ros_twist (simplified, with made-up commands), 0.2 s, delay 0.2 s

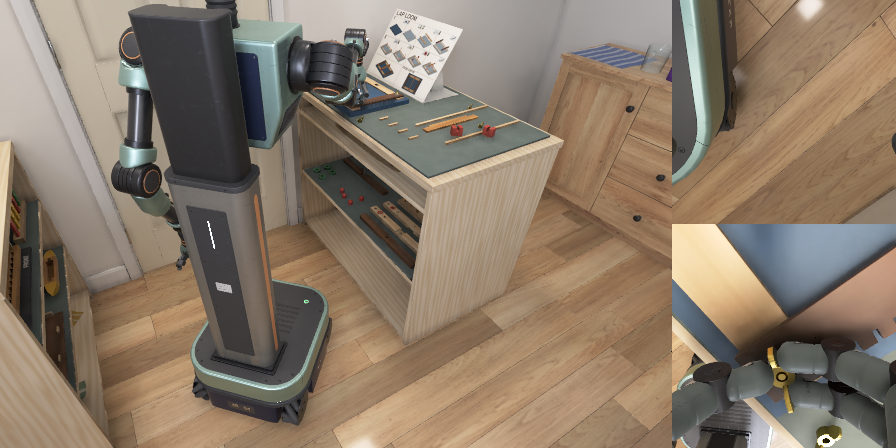R 660 -164 844, -1 0 -100, 19 -98 0, 4, tips 0 -14 129, 12 5 129, -12 9 131. L 80 286 368, 0 6 -100, 3 100 6, 126, tips 0 75 145, 12 -74 147, -12 -74 147. Base. Camera -848 -499 1480, 75 20 -62, 26 -97 0

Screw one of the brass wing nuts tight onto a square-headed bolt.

right_twist: {linear: {x: -0.004, y: 0.003, z: 0.001}, angular: {x: 0.00, y: 0.00, z: -1.90}}
right_gripper: {position: 0.000}
right_thumb: {thumb_x: 0.000, thumb_y: 0.000, thumb_z: 0.000}
right_index: {index_x: 0.000, index_y: 0.000, index_z: 0.000}
right_middle: {middle_x: 0.000, middle_y: 0.000, middle_z: 0.000}
left_twist: {linear: {x: 0.000, y: 0.000, z: 0.000}, angular: {x: 0.00, y: 0.00, z: 0.00}}
left_gripper: {position: 0.126}
left_thumb: {thumb_x: 0.000, thumb_y: 0.000, thumb_z: 0.000}
left_index: {index_x: 0.000, index_y: 0.000, index_z: 0.000}
left_middle: {middle_x: 0.000, middle_y: 0.000, middle_z: 0.000}
cmd_vel: {linear: {x: 0.000, y: 0.000}, angular: {z: 0.00}}
